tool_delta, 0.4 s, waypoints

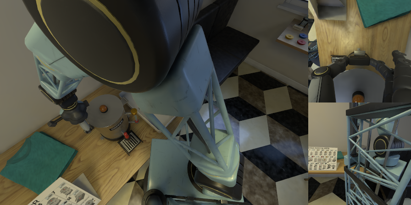R -360 654 253, -11 99 -9, -71 -2 71, 54, tips 0 -41 176, 30 100 175, 0 36 177, -30 103 173. Base. Camera 924, 0 86 51, 100 0 0

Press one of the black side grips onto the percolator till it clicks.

R498501495500499500485t500520496i500500500m500472492r500505497 B500500500
